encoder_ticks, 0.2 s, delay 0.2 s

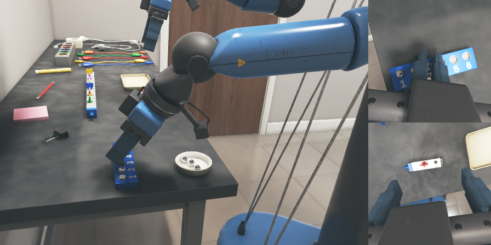R joints 0 0 112 1 -96 -4, 485 -214 915, 27 2 -96, 7 -100 0, 94. L joints -6 -2 83 8 -46 -13, 535 147 777, 56 -15 -81, -26 -97 0, 11. Torso joints 745. Camera 478 622 1049, -11 -91 -40, -99 10 6
2052,2047,3321,2059,954,2003,94,1981,2024,2993,2134,1523,1904,11,745

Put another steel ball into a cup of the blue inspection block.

2052,2047,3322,2059,954,2003,94,1980,2026,2984,2135,1530,1903,15,745
